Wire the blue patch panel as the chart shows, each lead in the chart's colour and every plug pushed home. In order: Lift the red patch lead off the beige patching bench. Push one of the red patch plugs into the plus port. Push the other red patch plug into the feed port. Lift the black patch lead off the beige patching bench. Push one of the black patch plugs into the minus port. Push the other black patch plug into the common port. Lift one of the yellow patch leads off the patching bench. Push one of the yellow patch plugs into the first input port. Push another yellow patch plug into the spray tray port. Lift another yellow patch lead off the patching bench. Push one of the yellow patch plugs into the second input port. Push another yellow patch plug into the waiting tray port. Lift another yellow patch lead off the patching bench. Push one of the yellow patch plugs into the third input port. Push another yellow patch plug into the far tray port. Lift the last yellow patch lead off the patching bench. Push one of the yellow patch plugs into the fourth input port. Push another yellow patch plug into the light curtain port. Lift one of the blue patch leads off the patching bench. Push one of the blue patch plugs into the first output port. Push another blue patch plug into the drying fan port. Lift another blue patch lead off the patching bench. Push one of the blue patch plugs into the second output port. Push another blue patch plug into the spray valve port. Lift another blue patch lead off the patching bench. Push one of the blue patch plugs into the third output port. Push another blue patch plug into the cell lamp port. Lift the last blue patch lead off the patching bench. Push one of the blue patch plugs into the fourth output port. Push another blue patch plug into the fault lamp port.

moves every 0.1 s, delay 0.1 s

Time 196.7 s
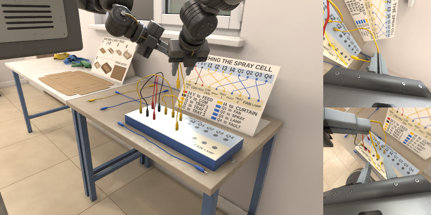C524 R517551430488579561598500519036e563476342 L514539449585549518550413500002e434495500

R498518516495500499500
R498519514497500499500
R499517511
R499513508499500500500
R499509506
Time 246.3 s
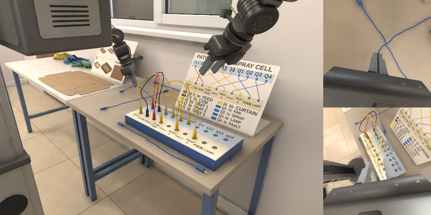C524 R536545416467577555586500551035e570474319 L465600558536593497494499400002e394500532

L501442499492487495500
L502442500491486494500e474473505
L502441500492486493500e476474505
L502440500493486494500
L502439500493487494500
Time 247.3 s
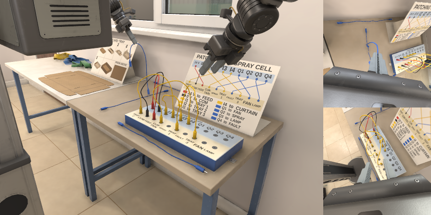C524 R536546416467577555586500551035e570474319 L467542558554584496533474409002e373478534

L501446500494490495500
L501454500495492496500
L501467501497494498500
L501478501498496499500
L501490500
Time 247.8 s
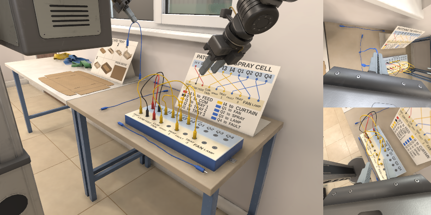C524 R536545416467577555586500551035e570474319 L467517558561579498545464418002e370470534

hold
hold
hold
hold
hold
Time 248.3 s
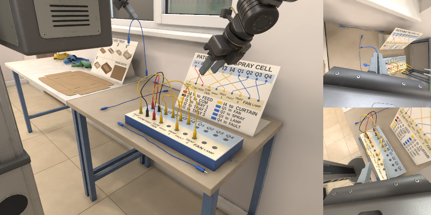C524 R536546416467577555586500551035e570474319 L467514558561579498546463419002e370469534

hold
hold
B494500500
B480500500
L498498498500500499500 B465500500
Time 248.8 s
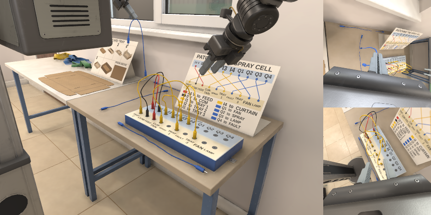C524 R536546416467577555586500551035e569474318 L467515558561579498546463419002e370469533

B459500500
B464500500
B479500500
hold
hold
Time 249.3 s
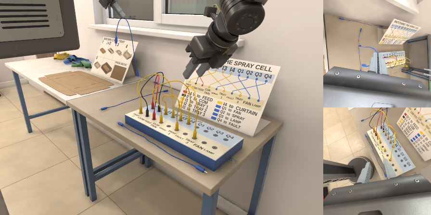C524 R522544402468576556586499551035e557474306 L453512544562578499545463419002e358469521

hold
hold
L495495495
hold
hold
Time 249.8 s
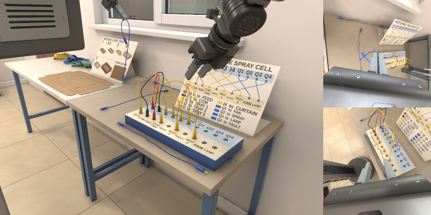C524 R524545404467577555586500551035e558474307 L456514546561579498545463419002e358469522

hold
hold
hold
hold
hold
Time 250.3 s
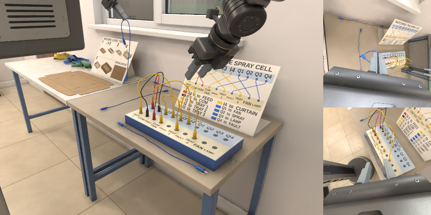C524 R524546404467577555586500551035e558474306 L456514546561579498545463419002e358469522

hold
hold
hold
hold
hold
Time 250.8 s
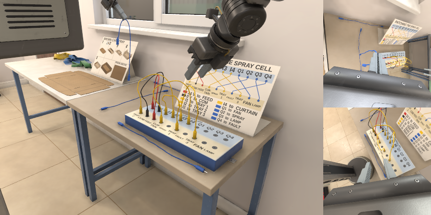C524 R524546404467577555586500551035e558474306 L456515546561579498545463419002e358469522

hold
hold
hold
hold
hold
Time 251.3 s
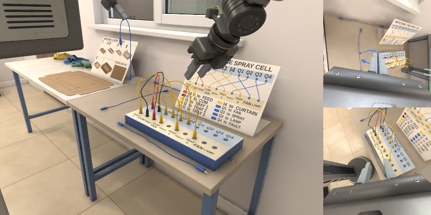C524 R524546404467577555586500551035e558474306 L456514546561579498545463419002e358469522

hold
hold
hold
hold
hold
